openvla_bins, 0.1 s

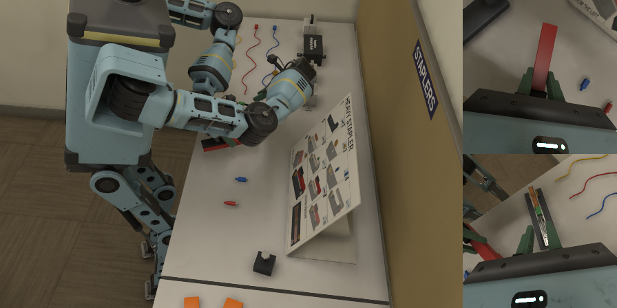R 97 -201 1553, -59 27 76, 49 -63 61, 25. L -1 -47 1480, 49 53 69, 23 69 -69, 27. Base. Camera 1087, 0 -70 -72

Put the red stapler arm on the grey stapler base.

137 137 114 123 139 128 57 129 117 121 127 131 132 40 128 128 128
